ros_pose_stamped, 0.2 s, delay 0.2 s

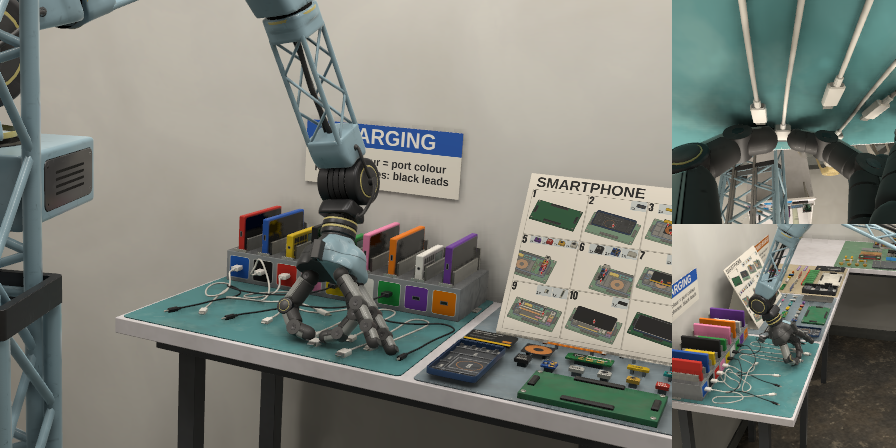R 505 -367 8, -48 9 -87, -36 -93 10, 9, tips 0 -19 158, 30 118 163, 0 13 160, -30 114 166. Camera -938 -542 495, 97 10 -20, 12 -99 5
pose: {position: {x: 0.5048, y: -0.3668, z: 0.0080}, orientation: {x: 0.949, y: -0.188, z: -0.254, w: 0.002}}
gripper: {position: 0.0087}
thumb: {thumb_x: 0.0000, thumb_y: -0.0186, thumb_z: 0.1577}
index: {index_x: 0.0303, index_y: 0.1183, index_z: 0.1626}
middle: {middle_x: 0.0000, middle_y: 0.0134, middle_z: 0.1599}
ring: {ring_x: -0.0303, ring_y: 0.1139, ring_z: 0.1657}

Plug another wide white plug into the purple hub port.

pose: {position: {x: 0.5048, y: -0.3660, z: 0.0073}, orientation: {x: 0.949, y: -0.187, z: -0.255, w: 0.000}}
gripper: {position: 0.0000}
thumb: {thumb_x: 0.0000, thumb_y: -0.0126, thumb_z: 0.1547}
index: {index_x: 0.0303, index_y: 0.1104, index_z: 0.1685}
middle: {middle_x: 0.0000, middle_y: 0.0028, middle_z: 0.1544}
ring: {ring_x: -0.0303, ring_y: 0.1008, ring_z: 0.1741}
